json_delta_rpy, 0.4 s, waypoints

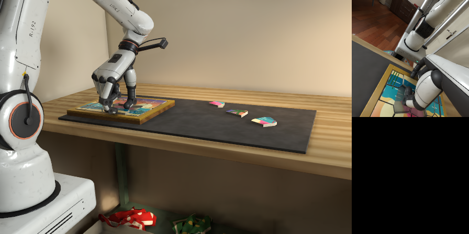R 455 -14 26, 0 0 -100, -98 19 1, 20, tips 24 38 154, 25 94 156, 9 64 89, -15 60 80, -31 60 72. Camera -385 -569 309, 88 38 -29, 39 -92 -3

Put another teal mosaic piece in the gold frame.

{"arm": {"position": {"x": 0.2, "y": -0.4, "z": -1.7}, "rotation": {"roll": 0.1, "pitch": -0.1, "yaw": 0.0}, "grip": 0.16, "thumb": {"thumb_x": 0.1, "thumb_y": -1.1, "thumb_z": 0.0}, "index": {"index_x": -0.1, "index_y": 1.9, "index_z": -0.2}, "middle": {"middle_x": 0.0, "middle_y": 0.0, "middle_z": -0.1}, "ring": {"ring_x": -0.3, "ring_y": 0.4, "ring_z": -0.4}, "little": {"little_x": 1.0, "little_y": -1.0, "little_z": 0.6}}}
